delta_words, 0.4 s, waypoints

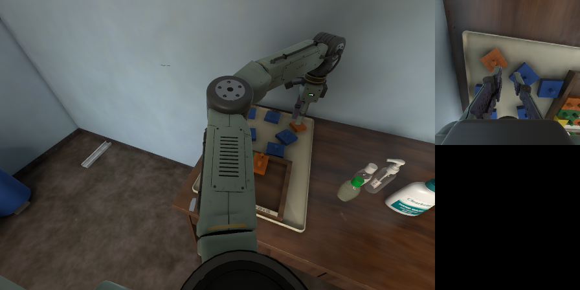R 306 438 556, -1 100 -1, -26 -2 -97, 23. Base. Camera 516, 0 73 69, 100 0 0

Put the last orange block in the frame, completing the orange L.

R right 24 down 10 away 27 tipaway 1 B500500500
